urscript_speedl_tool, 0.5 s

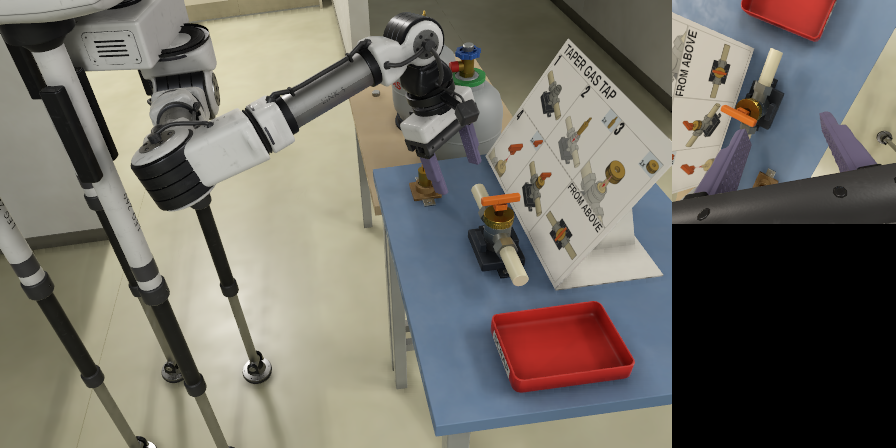R 136 544 749, 29 96 -6, -74 18 -65, 70. Base. Camera 784, -6 64 76, 100 10 0

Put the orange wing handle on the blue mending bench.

speedl(in_tool([0.002, -0.161, 0.114, 0.23, 0.15, -1.45]), a=5)
rq_move(139)
set_base([0.000, 0.000, 0.000])
